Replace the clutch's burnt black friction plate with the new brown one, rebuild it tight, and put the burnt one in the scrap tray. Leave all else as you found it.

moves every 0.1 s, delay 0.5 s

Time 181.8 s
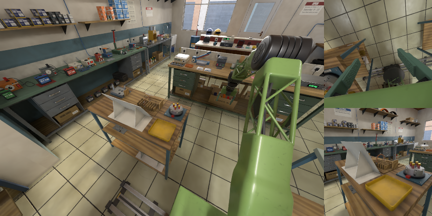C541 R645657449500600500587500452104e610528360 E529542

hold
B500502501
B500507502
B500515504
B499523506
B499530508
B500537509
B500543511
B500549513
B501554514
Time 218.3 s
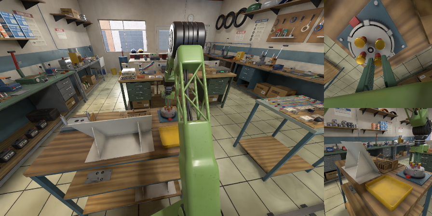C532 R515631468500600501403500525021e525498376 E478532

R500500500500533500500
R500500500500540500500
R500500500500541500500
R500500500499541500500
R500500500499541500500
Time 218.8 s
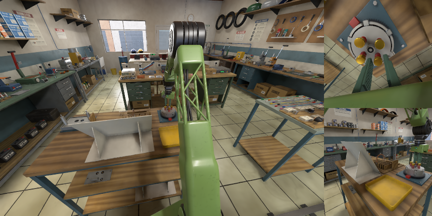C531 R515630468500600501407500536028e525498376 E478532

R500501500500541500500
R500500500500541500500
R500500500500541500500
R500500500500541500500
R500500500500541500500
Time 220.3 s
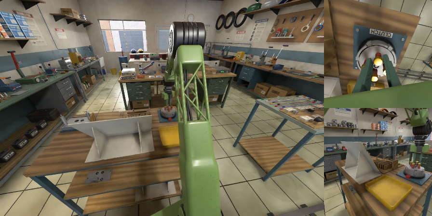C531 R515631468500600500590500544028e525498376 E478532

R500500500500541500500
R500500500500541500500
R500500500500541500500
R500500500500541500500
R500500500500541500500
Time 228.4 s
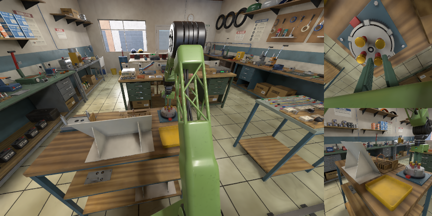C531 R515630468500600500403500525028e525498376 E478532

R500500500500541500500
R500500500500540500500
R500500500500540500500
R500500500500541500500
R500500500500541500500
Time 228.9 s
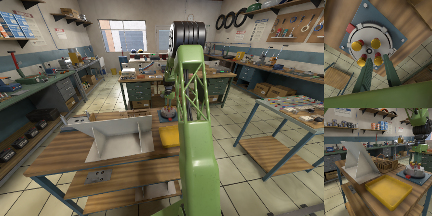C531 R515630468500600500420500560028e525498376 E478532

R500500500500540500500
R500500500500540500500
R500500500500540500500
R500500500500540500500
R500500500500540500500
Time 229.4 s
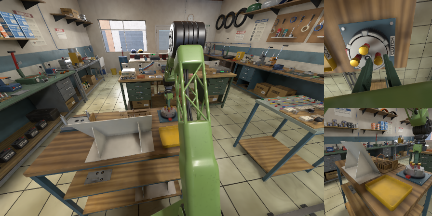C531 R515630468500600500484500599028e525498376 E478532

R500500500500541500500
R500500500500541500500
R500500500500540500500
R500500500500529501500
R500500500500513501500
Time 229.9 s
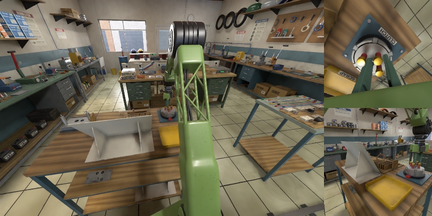C531 R515630468500600500556500583028e525498376 E478532

R500500500500503500500
hold
R499500500500500500472
hold
hold
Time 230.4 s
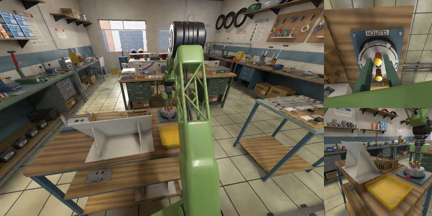C531 R515630468500600500595500533028e525498376 E478532

hold
hold
R501499500500489500500
R501499500500473500500
R500499500500463500500
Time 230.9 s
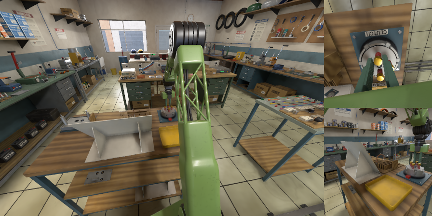C532 R515630468500600500595500532020e525498376 E478532

R500499500500460499500
R500499500500459500500
R500499500500459500500
R500499500500460500500
R500499500500460500500
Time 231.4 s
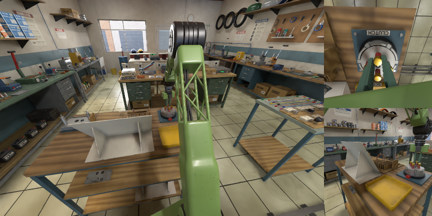C532 R515630468500600500583500555019e525498376 E478532

R500499500500460500500
R500499500500459500500
R500499500500459500500
R500499500500460500500
R500499500500460500500
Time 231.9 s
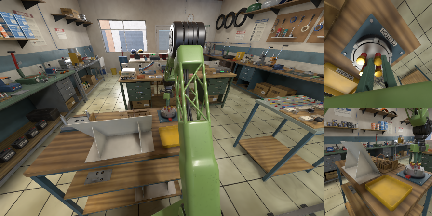C532 R515630468500600500522500598019e525498376 E478532

R500499500500460500500
R500499500500460500500
R500499500500459500500
R500498500500460500500
R500499500500474500500
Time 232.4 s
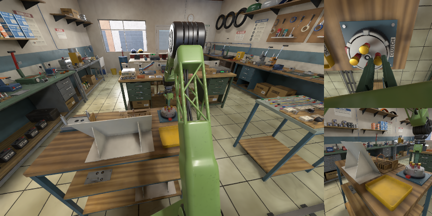C532 R515630468500600500449500586019e525498376 E478532

R500498500500490500500
hold
hold
hold
hold
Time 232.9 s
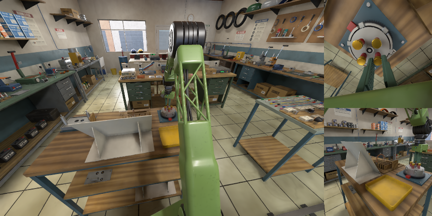C532 R515630468500600500404500529019e525497376 E478532

hold
R501501499
hold
R500500500
hold
R500500500
hold
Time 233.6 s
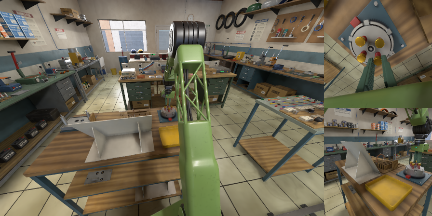C531 R515629468500600500403500525019e525497376 E478532

R499493500500503500500
R498484500500507500500
R492480501500517500500
R485483502500528500500
R478488503500533500500
R475491503500535500500
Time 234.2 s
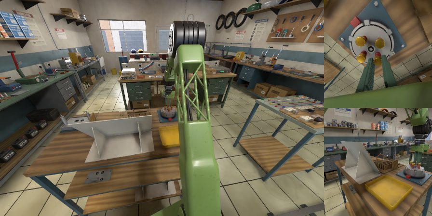C532 R515629468500600500404500527019e525497375 E478532

R472494504500536500500
R472495505500537500500
R471497504500537501500
R471499504500538501500
R471499504500537500500
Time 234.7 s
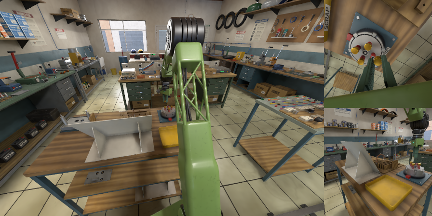C531 R506620469500600500429500570019e521495372 E478532

R472499504500536500500
R472500505500537500500
R472501505500537500500
R471504504500537501500
R471506504500538501500
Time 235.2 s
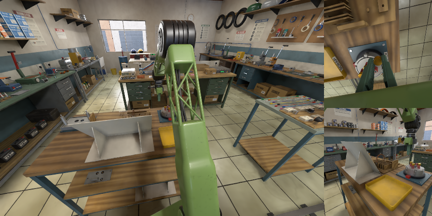C531 R490619471500600500491500600019e513498374 E478532

R472508504500538500500
R473511504500538500500
R476514503500537500500
R478518503500537500500
R481522503500538500500
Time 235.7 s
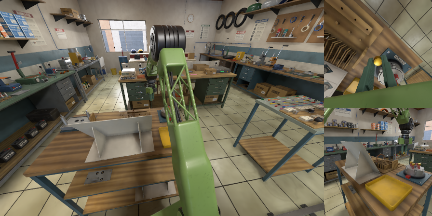C531 R475620474500600500557500582019e505501377 E478532

R485525502500538501500
R489526502501537501500
R493527501501537500500
R496525501500530500500
R498518500500520500500
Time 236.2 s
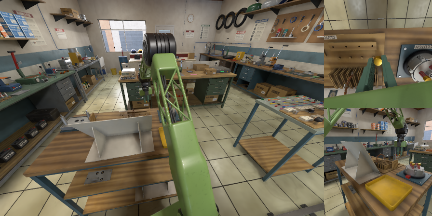C531 R462629476500600499597500525019e497508382 E478532

R500509500500511500500
R500504500
hold
hold
R500505500
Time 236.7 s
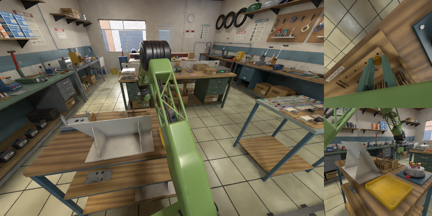C532 R459641476500600500595500468019e493513387 E478532

R499511500
R499512500
R500509500
R500508500
R500508500
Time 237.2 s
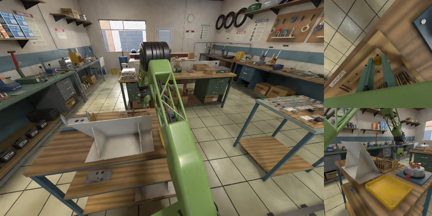C531 R459643476500600500593500464019e493514388 E478532

hold
hold
hold
R500500500500500500510
R500500500500500500509
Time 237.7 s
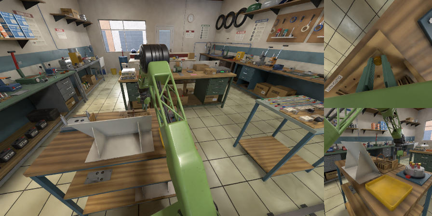C532 R458649476500600500593500464019e492516390 E478532

hold
hold
R500499500500501500500
R500490500500504500500
R501478500500508500500
R503468499500518500500
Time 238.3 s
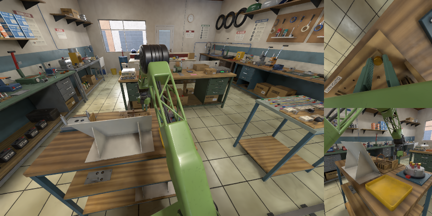C531 R458649476500600500593500464028e492516390 E478532

R506464498500528500500
R510465496500532500500
R513467495500531500500
R518472493500530500500
R522475491500530500500
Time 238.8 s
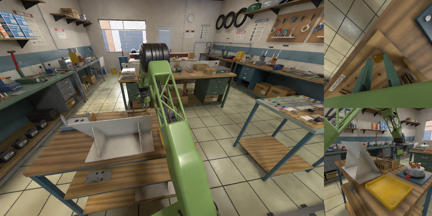C531 R459642476500600500590500455028e493513386 E478532

R527479489500531500500
R531484488500532500500
R535489487499533500500
R538491486499535500500
R540495485500536500500
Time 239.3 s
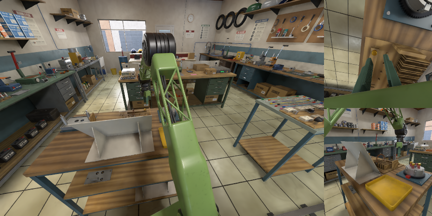C531 R466625473500600500551501414028e500503378 E478532

R540498484500537500500
R541501485500538500500
R541503485499538499500
R541504484499537499500
R539507485500536500500
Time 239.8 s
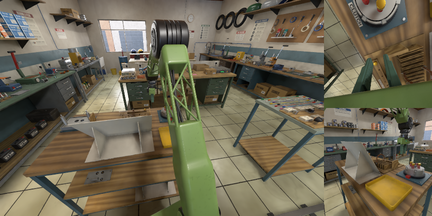C532 R484618466499600500490500401028e512495369 E478532

R536509486500534500500
R529513489500529500500
R518514493500521499500
R509511496500514499500
R502507499500507500500
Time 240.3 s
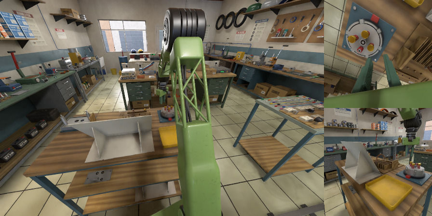C532 R506619458500600500427500431028e523489364 E478532

R501503500
hold
hold
R499507500
R499513500
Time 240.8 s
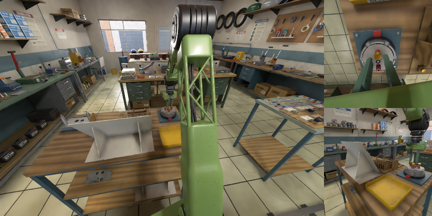C531 R517625454500600501406500467028e527489364 E478532

R500514501
R500509500
R500505500
hold
hold
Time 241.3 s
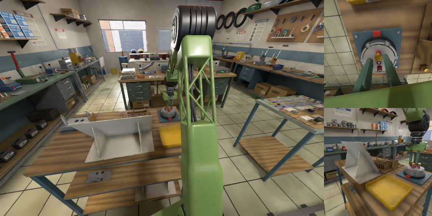C532 R517629454500600501405500467028e527490366 E478532

hold
R500500500500501500472
hold
hold
hold
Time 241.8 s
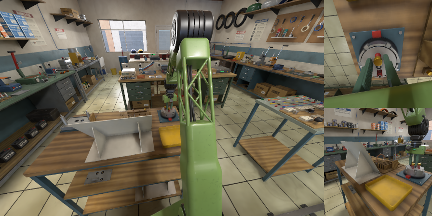C531 R517631454500600501406500467028e526491367 E478532

R500500500500491500500
R500500500500475500500
R500500500500463500500
R500500500500459500500
R499500500500459500500
R499500500500460500500
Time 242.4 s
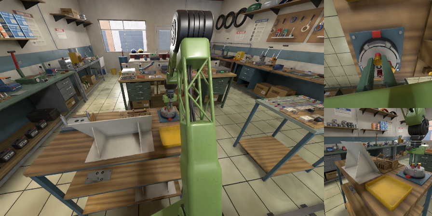C531 R517631454500600501406500467020e527491367 E478532

R500500500500460500500
R500500500500460500500
R500500500500460500500
R500500500500459500500
R500500500500459500500
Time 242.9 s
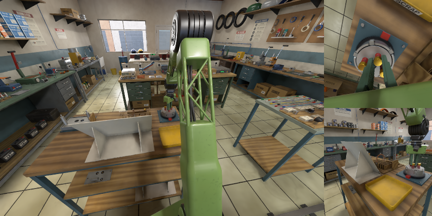C531 R517631454500600500448500414020e526492367 E478532

R500500499500459500500
R500500499500459500500
R500500500500458500500
R500499500500458500500
R500500499500459500500
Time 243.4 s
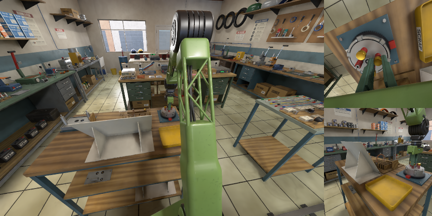C531 R517631454499600500522500402020e527492368 E478532

R500500499500459500500
R500499499500458500500
R500499499500458500500
R500499499500459500500
R500499499500459500500
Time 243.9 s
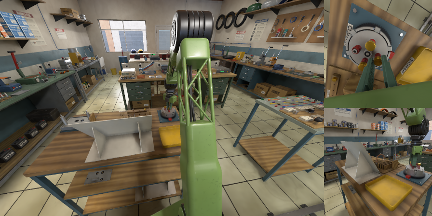C532 R517631454500600500584500446020e527492367 E478532

R500499499500459500500
R500499500500459500500
R500499500500458500500
R500500499500458500500
R500500499500459500500
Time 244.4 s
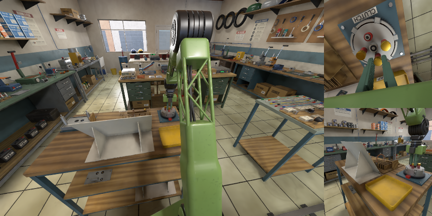C532 R517631454500600500598500521020e526492367 E478532

R500500500500459500500
R500500500500458500500
R500500500500458500500
R500500500500459500500
R500500500500460500500
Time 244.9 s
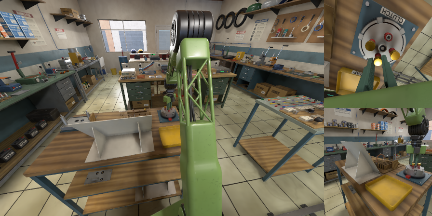C531 R517631454500600500555500584020e526492367 E478532

R500500500500460500500
R500500500500460500500
R500500500500460500500
R500500500500460500500
R500500500500460500500
